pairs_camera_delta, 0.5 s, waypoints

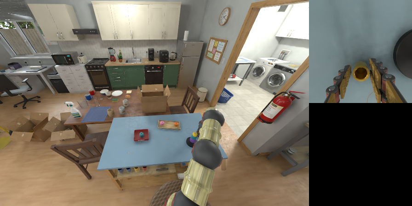R 500 339 1140, -1 79 61, -87 29 -39, 40. Base. Camera 1000, 0 -79 -61

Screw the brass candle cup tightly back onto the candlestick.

position x=-1 y=+0 z=+0 grip=-40
